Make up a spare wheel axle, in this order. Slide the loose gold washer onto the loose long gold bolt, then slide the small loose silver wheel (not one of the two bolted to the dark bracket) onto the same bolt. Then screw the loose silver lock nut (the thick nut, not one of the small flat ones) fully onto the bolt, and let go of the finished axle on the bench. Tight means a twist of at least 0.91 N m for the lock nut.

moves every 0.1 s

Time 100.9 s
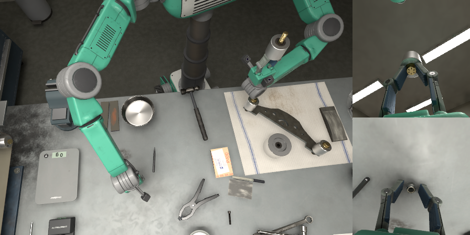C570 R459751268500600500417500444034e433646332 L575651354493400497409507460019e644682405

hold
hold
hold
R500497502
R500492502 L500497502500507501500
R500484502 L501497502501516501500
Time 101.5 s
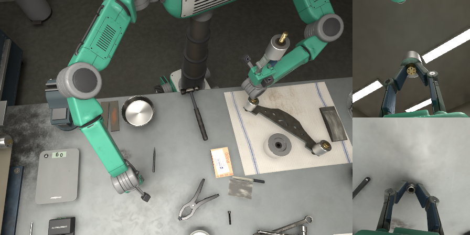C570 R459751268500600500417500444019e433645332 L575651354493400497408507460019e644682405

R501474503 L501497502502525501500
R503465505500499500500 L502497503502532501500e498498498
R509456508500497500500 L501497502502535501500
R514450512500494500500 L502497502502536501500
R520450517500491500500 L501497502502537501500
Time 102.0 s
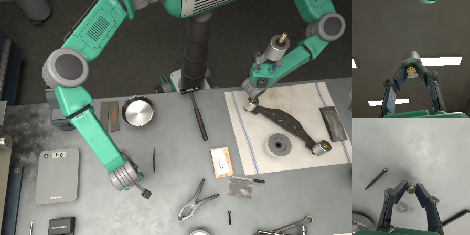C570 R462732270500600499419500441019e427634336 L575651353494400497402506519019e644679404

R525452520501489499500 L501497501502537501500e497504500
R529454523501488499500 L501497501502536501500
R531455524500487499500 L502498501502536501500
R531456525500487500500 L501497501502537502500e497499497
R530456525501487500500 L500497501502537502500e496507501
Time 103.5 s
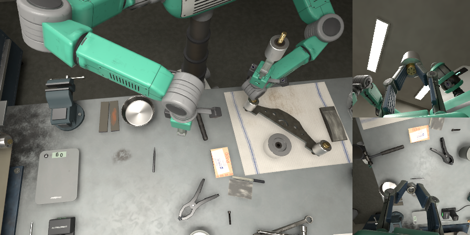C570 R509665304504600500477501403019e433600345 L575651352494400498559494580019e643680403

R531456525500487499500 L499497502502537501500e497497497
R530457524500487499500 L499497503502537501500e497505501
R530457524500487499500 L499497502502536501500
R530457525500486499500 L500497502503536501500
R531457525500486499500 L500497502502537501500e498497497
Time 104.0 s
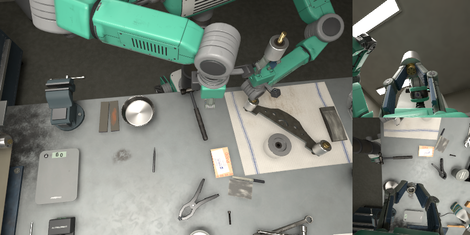C570 R525642316506600501502501400019e443590348 L574651352494400497596493526019e643679403

R531457524500487499500 L499497503502537501500e498505501
R532459526500487499500 L499498503502537501500
R533461528500485499500 L500498503503536501500
R535465529500484499500 L500497503502532501500
R538469531500483499500 L500497503501527501500
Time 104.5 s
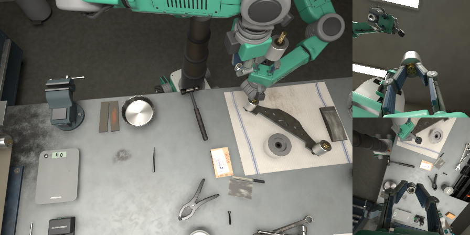C570 R543622329507600502528500404019e459582351 L574651353494400497592495462019e642678402

R539473532500482499500 L500497502501517500500
R540476533499481499500
R537480532499482499500 L500496502500501500500
R534482529500484499500
R528484524500486499500 L500497502
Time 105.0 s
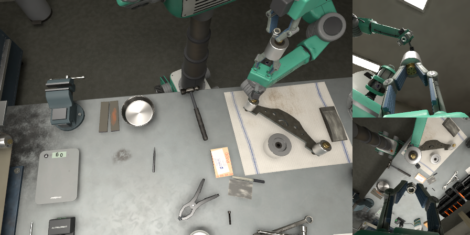C570 R563610344507600504557499418019e478578356 L574651353494400497585496448019e642677402

R523487520500488499500
R517490516500491499500
R512492513500494499500
R507494508500497499500
R502497504
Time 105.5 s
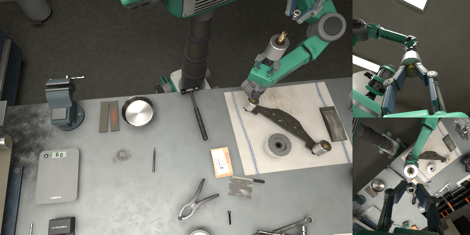C570 R572606351508600505569498427019e487577359 L574651353494400497586496448019e642677402

hold
hold
hold
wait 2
R498499502 L498497501
hold
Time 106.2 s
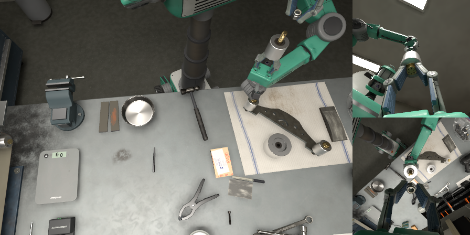C570 R572606351508600505569498427019e487577358 L574651353494400497586496448019e642677402

R498499501
hold
hold
R500500502499487499500
R500501503498473499500
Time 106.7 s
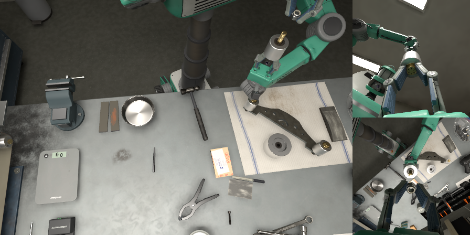C570 R572606351508600505573498432019e487578358 L574651353494400497586496448019e642677402

R499503503497461498500
R499504502496453498500
R499504502496449497500
R500504502496449497500
R499504503496449498500
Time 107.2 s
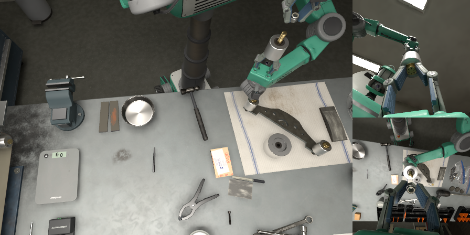C570 R572609351508600505599492509019e488585351 L574651352494400497586496448019e642677402

R499504503496449498500e505511492
R500504503496448497500e502505497
R500503503496450497500e502506496
R499502503496457498500
R499502502497466498500
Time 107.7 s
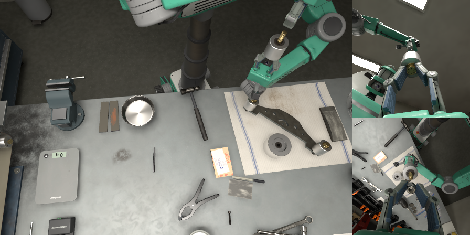C570 R572611352508600505555492583019e489588348 L574651353494400497586496448019e642677402

R499501501499480499500
hold
hold
hold
hold
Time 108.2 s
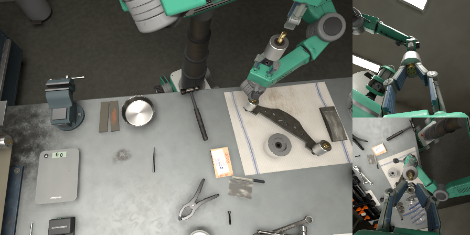C570 R572612352508600505539492592019e489590347 L574651353494400497586496448019e642677402

R500503502499500500500
R501508502498500501500
R501510502498500501500
R500509503498500501500
R500509502
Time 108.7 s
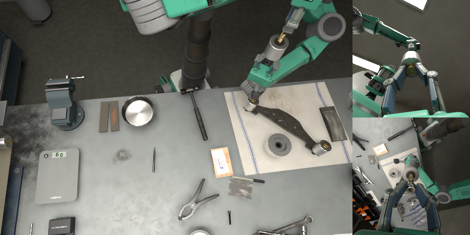C570 R572616352506600503539495592019e489591346 L574651352494400497586496448019e642677402

R500509502499500501500
R500509502
R500509502499500500500
R500508502
R499507502
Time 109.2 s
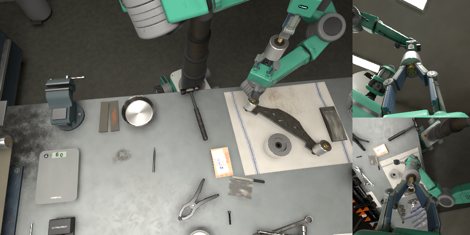C570 R573621352505600501539497592019e489593345 L574651352494400497586496448019e642677402

hold
hold
R500500502
hold
R500500502500502500500 L500495502500498500500
R500501502501513500500 L500495502499487500500
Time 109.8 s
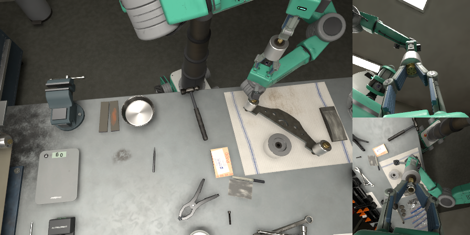C570 R573622352506600501540497592019e489593345 L574651353493400497586496449019e642678402

R499501501502527500500 L500496501498473499500
R499501501502542501500 L499496501497459499500
R499501502503551501500 L500495501496449499500
R500501502503555501500 L500495501496445499500
R499501502503556501500e497485512 L501495501496445499500
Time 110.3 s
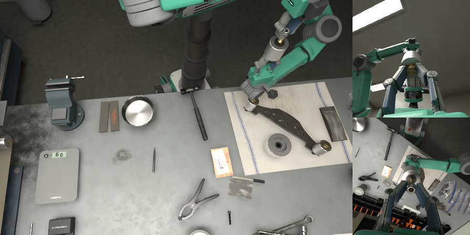C570 R573622352506600501591494542019e487588348 L574651352494400497598493520020e642682404

R499501501503556501500 L501496502496445499500
R499501501503556501500 L501495502496445498500
R499501501503556501500 L500495502497445499500
R499501502504556501500 L501496502496445499500e496516508
R499501502504556501500 L501496502496445499500e496517509
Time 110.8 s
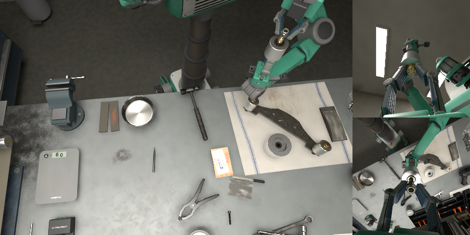C570 R572622352506600501578496438019e485580355 L575651352493400497527496596020e642690408

R499501502503556502500 L500496502496445499500
R499501502503556502500 L500496503497445499500
R499500502503556501500e503486518 L500496503497445499500
R499501501503556501500e503491512 L500496502497444499500
R499500502503556501500e503498503 L499496502496444499500
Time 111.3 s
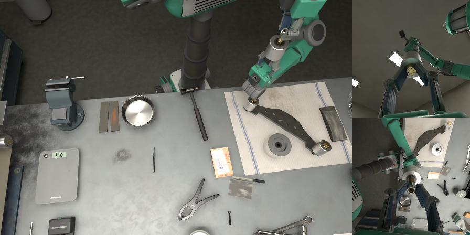C570 R573623352506600502500502400019e485573364 L575651353494400498441502581020e639698413

R499501501503556501500e503501499 L499496502496445499500
R498501501503556502500e503501500 L498496502497445499500
R498501501503555502500e504502498 L498496503497445499500
R499500502503555502500e504503497 L498496503497445499500
R499500502503556501500e504502498 L498496502497445498500
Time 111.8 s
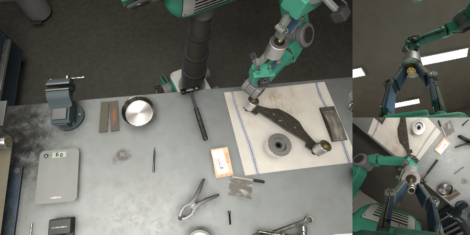C570 R572623352506600502411506454019e485573364 L575651354494400498401506485020e634707418

R499501501502556501500e503502500 L498496501497445498500
R499501501503556501500e503503498 L498496501496445498500
R500500502503556501500e504501500 L497496502496445499500
R500500502503555501500e504500501 L497496501497445499500
R500500502503555501500e503501499 L498496501497445499500
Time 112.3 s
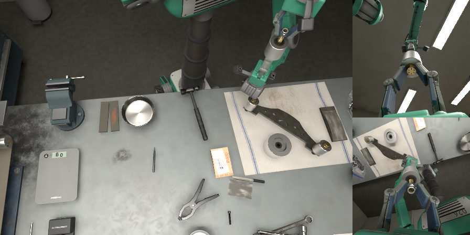C570 R572623353505600502413504550019e485572364 L574651353494400498460504409020e625716424

R500500502503556501500 L499496501497445498500
R500500501502555501500e504493512 L498497500497446499500
R500500502502547501500 L498497501497453499500
R500500502501537500500 L499496501498464499500
R500499501501521500500 L499496501499479500500
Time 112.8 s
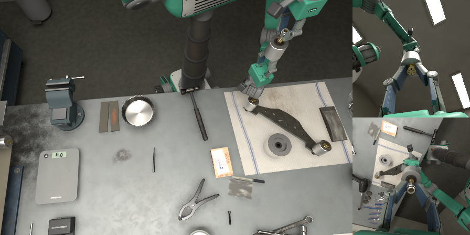C570 R572623353506600502473500596019e486569370 L574651353493400498534500406020e615722429

R500500501500508500500
hold
L500496502
hold
R499499502500500500515
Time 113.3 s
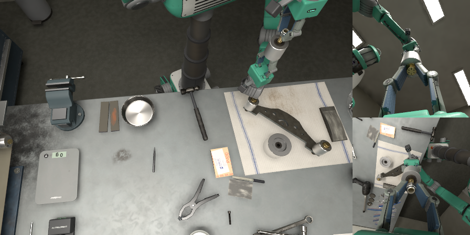C570 R573623353506600502480500598019e486568371 L574651353494400497540500409020e613722429

hold
hold
hold
hold
hold
R500498502499495500500 L499497501500505500500
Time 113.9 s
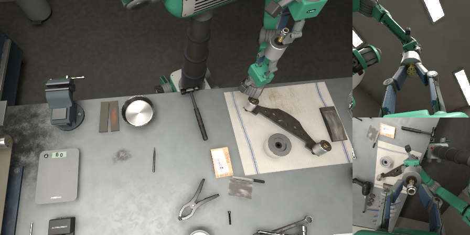C570 R572623352506600502480499598035e486568371 L574651353494400497541500409020e613722429

R500499502499482500500 L499497502501517500500
R499499501498468499500 L500497502502532500500
R499498501497456499500 L500498502503544501500
R499498501497448499500 L500498502503552501500
R500499502497445500500 L500497502503555501500
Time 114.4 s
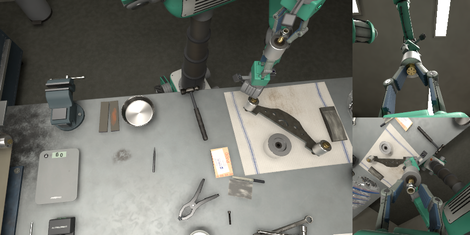C570 R572623352506600501434503575035e485573364 L574651353494400497490504401020e622718426

R500499502497445499500 L500497502503555501500
R499498502497445499500 L500497502503555502500e517485489
R498498502497445499500 L500497502503555502500
R499498502497445499500 L500496502503555501500
R499498501497445499500 L500496502503555501500
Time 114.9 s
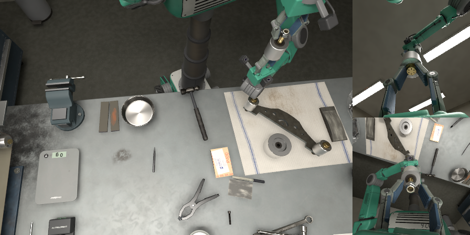C570 R572623353506600502404506474035e485581354 L574651353494400497407507465020e632710420

R500499501497444499500 L501497502503555501500
R499499501496444499500 L500497502503555502500
R499499502496445499500 L500497501503555502500
R499498502497445500500 L499496501503555502500
R499498502497445500500 L500497501503555501500
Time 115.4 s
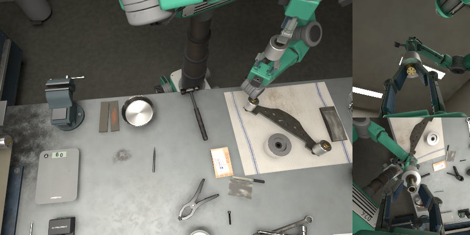C570 R572623352506600501472503404035e487589348 L574651353494400497421503561020e638700414

R500499501497445499500 L500497501503555501500
R500499501497445499500 L500497500503556501500
R499498502497445499500e504508495 L499497500503555502500
R499498502497445499500e503504498 L499497501504555502500
R499498502497445499500e502500500 L499496502503555501500
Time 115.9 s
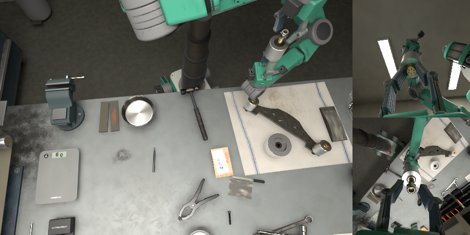C570 R572623352506600502566497425035e488593345 L575651353494400497510497599020e641691409

R500499502496445499500 L499496501503555501500
R500498502496444499500e502501500 L499497500503555502500e500488492
R499499502497444500500e503502500 L498498501504555502500
R499497502497445499500e502499501 L498497501504556501500
R500499502497445499500e503502499 L498496502503556501500
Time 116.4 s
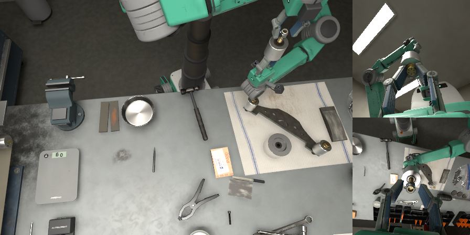C570 R573623352506600502599494516035e489593345 L574651353494400497589493544020e642684405

R499498502497444499500e502501500 L499497502503555502500
R499499502497444499500e502500501 L499497501504555502500
R499498502497448499500e501499501 L498497502503552501500
R499498502497457499500 L498496502502544501500
R499498502498468499500 L499497502502532501500
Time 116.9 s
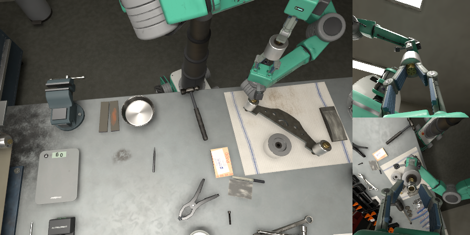C570 R573623352506600502551496586035e489593345 L574651353494400497591495460020e642678402

R500499501499483500500 L499497501501516500500
R500499501
hold
hold
R497498502500501500465
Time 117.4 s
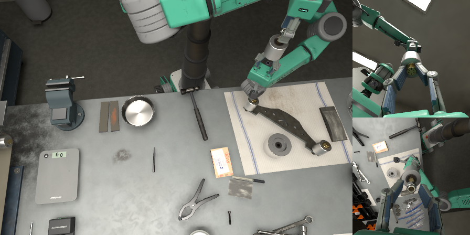C570 R573623352505600502531497595035e489595344 L574651353493400497581496441020e642677401

R496499502
hold
hold
hold
hold
